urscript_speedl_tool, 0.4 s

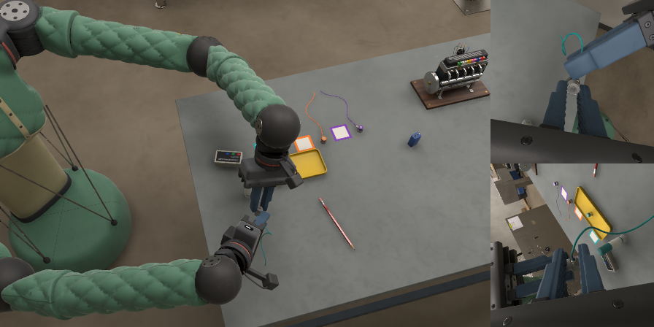R 9 878 405, 41 48 78, -27 88 -40, 16. L 2 871 440, -19 91 -37, -92 -30 -25, 14. Camera 1108, -3 84 54, 100 3 0

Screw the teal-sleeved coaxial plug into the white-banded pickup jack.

speedl(in_tool([-0.010, 0.000, -0.007, 0.08, -0.02, -0.09]), a=5) # right
rq_move(218) # right
speedl(in_tool([0.006, -0.021, -0.001, 0.01, 0.00, 1.00]), a=5) # left
rq_move(254) # left
